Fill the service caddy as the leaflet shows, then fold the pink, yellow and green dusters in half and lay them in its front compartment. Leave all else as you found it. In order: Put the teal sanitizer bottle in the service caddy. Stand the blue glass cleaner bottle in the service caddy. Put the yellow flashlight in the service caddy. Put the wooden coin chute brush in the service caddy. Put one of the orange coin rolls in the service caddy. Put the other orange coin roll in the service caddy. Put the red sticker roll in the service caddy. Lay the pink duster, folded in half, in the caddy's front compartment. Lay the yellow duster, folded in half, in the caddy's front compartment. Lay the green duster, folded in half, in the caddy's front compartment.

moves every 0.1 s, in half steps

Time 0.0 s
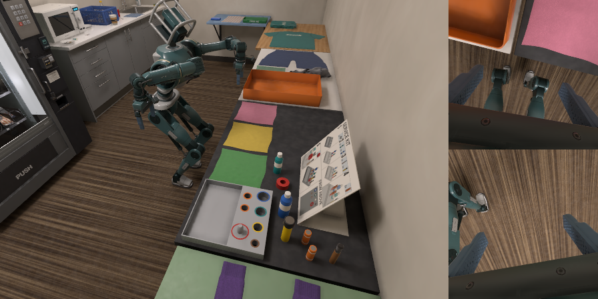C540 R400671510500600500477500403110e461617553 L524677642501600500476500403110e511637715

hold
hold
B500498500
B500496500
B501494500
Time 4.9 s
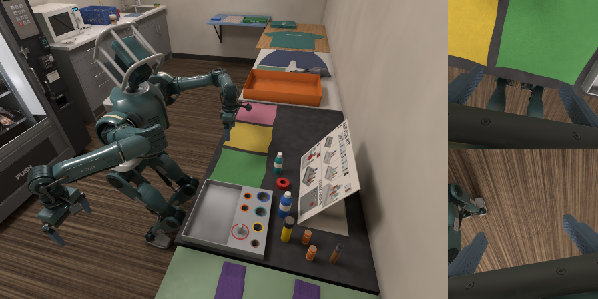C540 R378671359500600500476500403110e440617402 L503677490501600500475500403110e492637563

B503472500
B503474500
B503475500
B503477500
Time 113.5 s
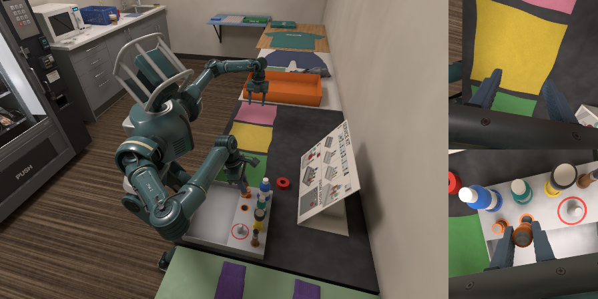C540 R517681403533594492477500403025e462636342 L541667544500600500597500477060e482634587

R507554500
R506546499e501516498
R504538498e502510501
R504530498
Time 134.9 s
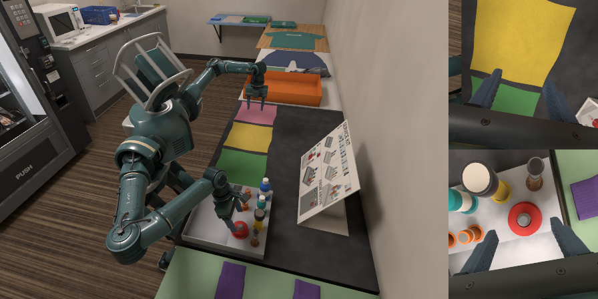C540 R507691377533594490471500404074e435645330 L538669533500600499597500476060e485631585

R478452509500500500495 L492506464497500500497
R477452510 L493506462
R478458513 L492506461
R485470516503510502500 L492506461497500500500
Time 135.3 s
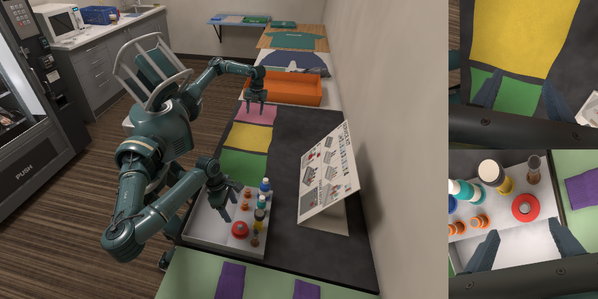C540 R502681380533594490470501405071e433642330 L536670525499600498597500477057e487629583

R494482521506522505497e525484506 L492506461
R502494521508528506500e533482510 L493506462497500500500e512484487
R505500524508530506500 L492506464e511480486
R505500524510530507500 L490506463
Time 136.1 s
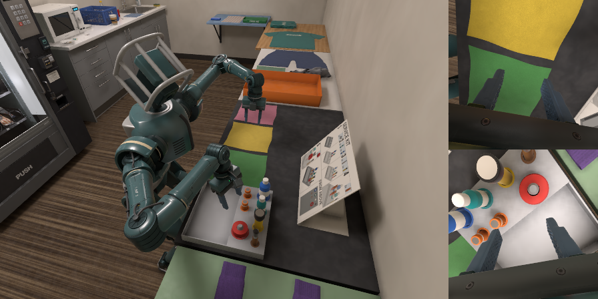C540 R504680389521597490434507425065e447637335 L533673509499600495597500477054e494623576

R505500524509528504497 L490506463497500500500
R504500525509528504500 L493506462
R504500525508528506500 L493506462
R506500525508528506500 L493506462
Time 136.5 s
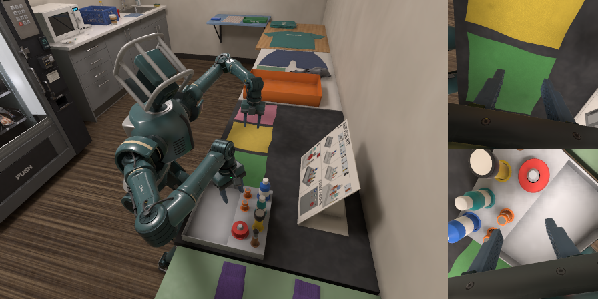C540 R505680395515599493418509444062e453636337 L531675500499600494597500476054e498620571

R506500525509528504497 L492506464497500500500e514484478
R505498524509528504500 L490506463
R504498525508530506500 L490506463
R506500525508530506500e520492513 L492506464497500500500
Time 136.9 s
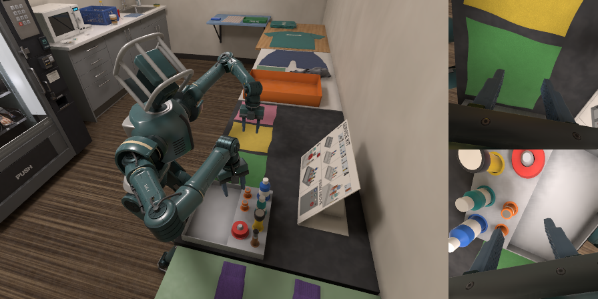C540 R506680401510599496407508465059e459635340 L528676492498600493597500477054e501617566

R506500525509528504497e516490512 L493506462
R505498524509526504500 L492506461
R505500524508528506500 L492506461499500502497
R505500526508528506500 L493506462
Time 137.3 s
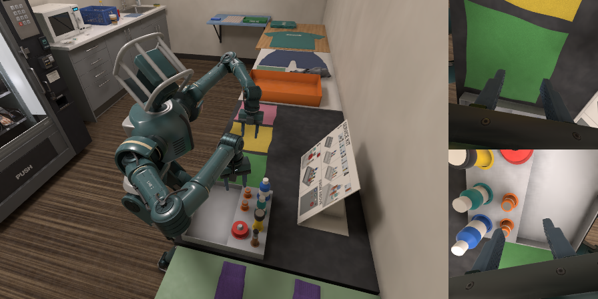C540 R507680405507600500402507483056e463634343 L527677484498600492597500477052e505615560

R505500526509528504497 L493506462497500500500
R505498526509528504500 L490506463
R506498525508528506500 L492506464
R506500522506526505500 L492506467
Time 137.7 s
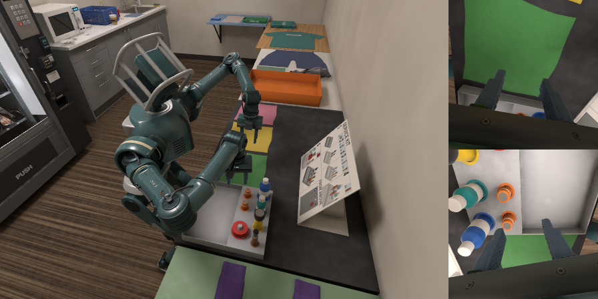C540 R509679412503600506400503508053e466634345 L525679475498600491597500476051e509614554

R506500519508522503500 L494504471497500500500e508490476
R504500515506518502500 L495504476
R502500514505516504497 L496502482
R502500511503512502500 L498502486
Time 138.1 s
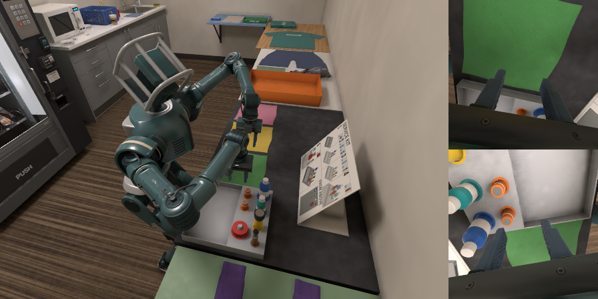C540 R510680415502600509402501520050e468634347 L524680470497599490597500476051e510612549

R502500507502508501500 L497502490
hold
hold
L500500500
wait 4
B499502500
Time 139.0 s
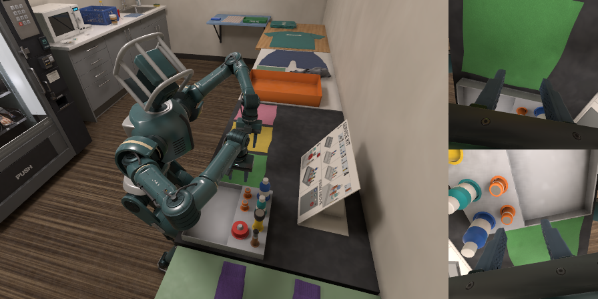C540 R510680416502599510403500524050e468634347 L523680469497599490597500476051e511612548

B498504500
B498507500
B498509500
B498511500
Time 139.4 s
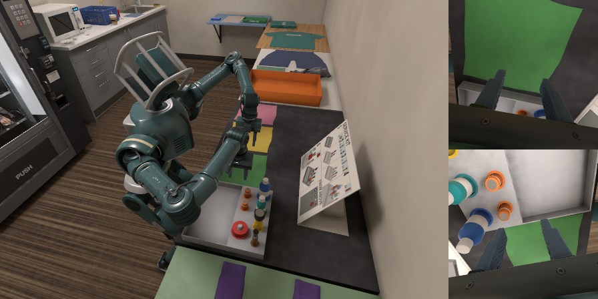C540 R510680419502599510403500524050e468634350 L523680472497599490597500476051e511612551

B497512500
B496514500
B495517500
B495519500
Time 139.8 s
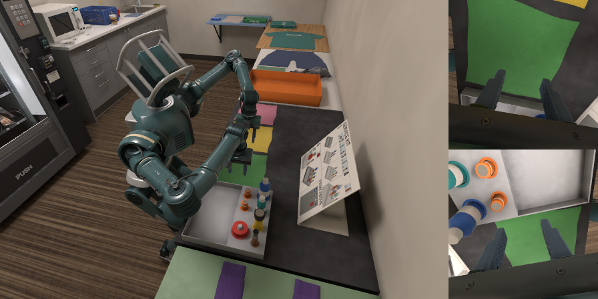C540 R510680425502599510403500524050e468634356 L523680478497599490597500476051e511612557

B495521500
B495522500
B494524500
B493526500
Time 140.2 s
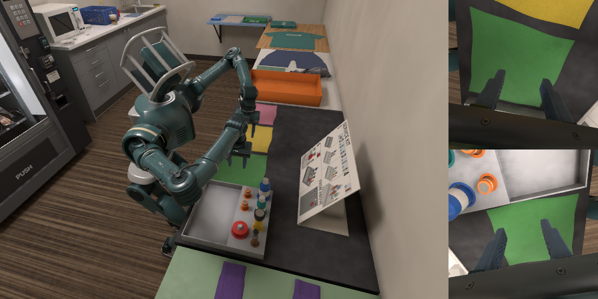C540 R510680437502599510403500524050e468634366 L523680490497599490597500476051e511612567

B493528500
B493529500
B493530499
B492531499
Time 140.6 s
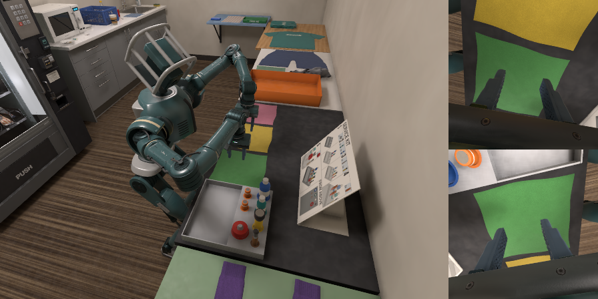C540 R510680450502599510403500524050e468634379 L523680503497599490597500476051e511612580

B491533500
B491534500
B491536500
B491536500
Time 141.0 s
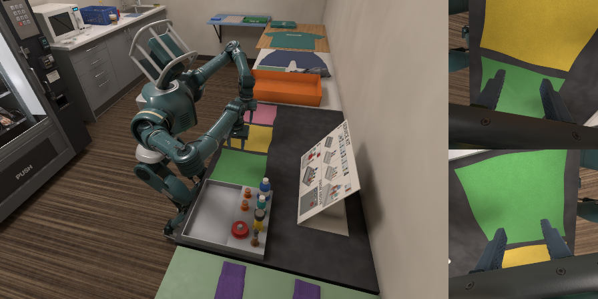C540 R510680466502599510403500524050e468634395 L523680519497599490597500476051e511612596

B491537500
B491538500
B490539500
B490539500
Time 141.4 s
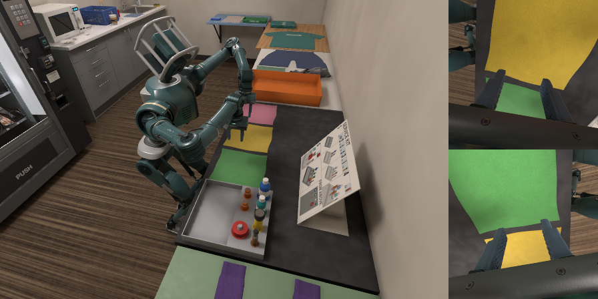C540 R510680481502599510403500524050e468634412 L523680534497599490597500476051e511612613

L500500500 B490540500
B490540500
B490540500
B490540500
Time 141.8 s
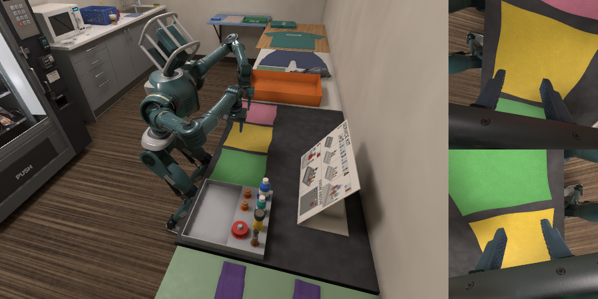C540 R510680501502599510403500524050e468634430 L523680555497599490597500476051e511612631

B490540499
B490540499
B490540500
B490539500
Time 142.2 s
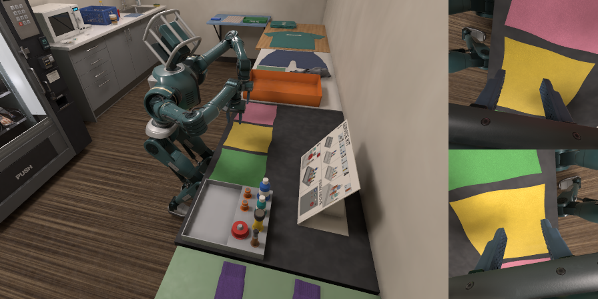C540 R510680520502599510403500524050e468634448 L523680573497599490597500476051e511612649

B490538500
R500500500 B491538500
B491537500
B491536500
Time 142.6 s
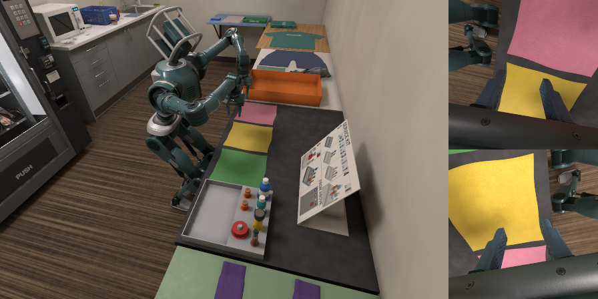C540 R510680537502599510403500524050e468634466 L524680590497599490597500476051e511612667

B491535500
B491534500
B492533500
B492532500
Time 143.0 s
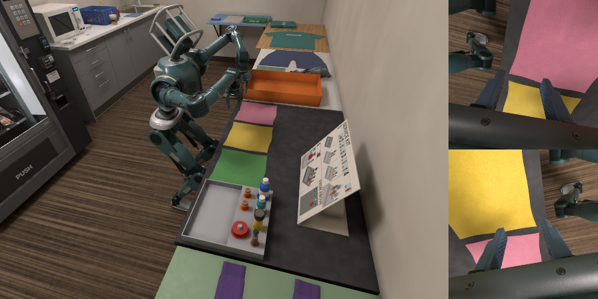C540 R510679552502599510403500524050e468634481 L524680605497599490597500476051e511612682

B492531500
B493529500
B493527499
B493526499
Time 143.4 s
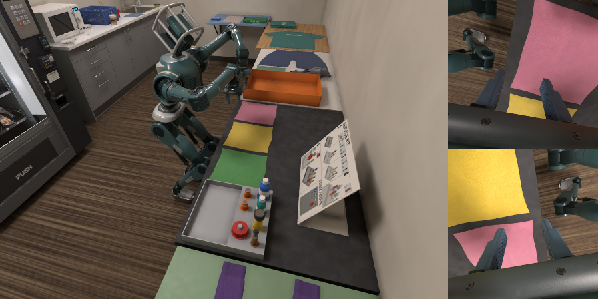C540 R510680565502599510403500524050e468634495 L524680618497599490597500476051e511612696

B494524500
B495523500
B495521500
B495519500
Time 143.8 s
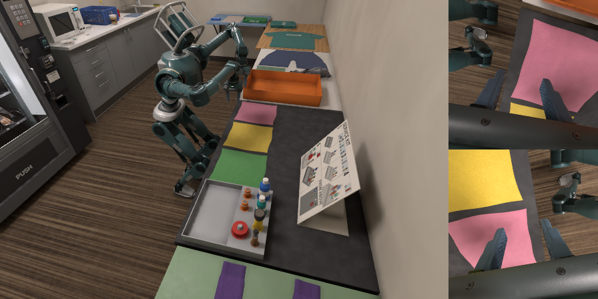C540 R510680574502599510403500524050e468634505 L524680627497599490597500476051e512612706

B496517500
B496514500
B497512500
B497511500
